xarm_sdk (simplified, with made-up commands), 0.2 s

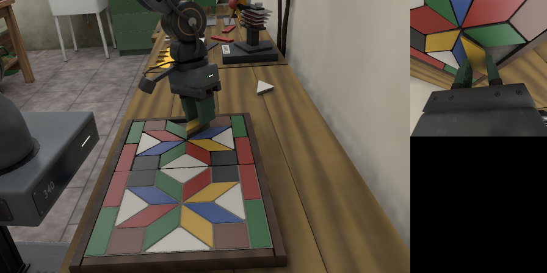R 442 126 37, 11 -9 -99, -77 62 -14, 30. Camera 541 -527 365, -12 86 -50, 99 10 -6
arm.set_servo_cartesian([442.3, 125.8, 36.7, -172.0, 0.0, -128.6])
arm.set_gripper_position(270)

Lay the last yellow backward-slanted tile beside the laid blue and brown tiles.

arm.set_servo_cartesian([442.3, 125.9, 31.6, -172.0, 0.0, -128.6])
arm.set_gripper_position(216)
